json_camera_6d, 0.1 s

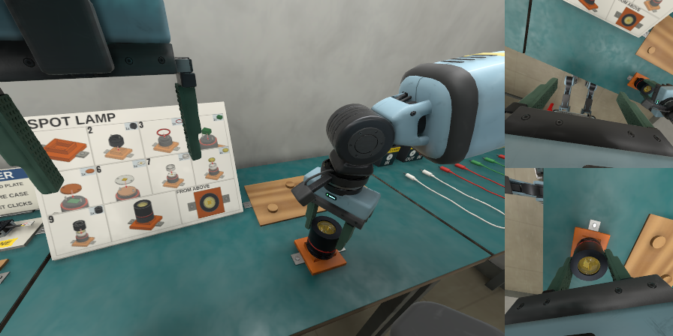R 145 128 371, -1 85 53, -68 -39 62, 57. L -118 -8 179, 0 85 53, 88 -25 40, 110. Base. Camera 377, 0 -85 -53
{"right": {"position": [0.145, 0.128, 0.371], "rotation": [-0.737, 0.352, -0.576, -0.675, -0.393, 0.624], "gripper": 0.057}, "left": {"position": [-0.118, -0.008, 0.179], "rotation": [-0.470, -0.467, 0.749, 0.883, -0.249, 0.399], "gripper": 0.110}, "base": [0.000, 0.000, 0.000]}

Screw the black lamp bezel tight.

{"right": {"position": [0.146, 0.128, 0.371], "rotation": [-0.750, 0.346, -0.564, -0.661, -0.398, 0.636], "gripper": 0.080}, "left": {"position": [-0.117, -0.008, 0.179], "rotation": [-0.470, -0.467, 0.749, 0.883, -0.249, 0.399], "gripper": 0.110}, "base": [0.000, 0.000, 0.000]}
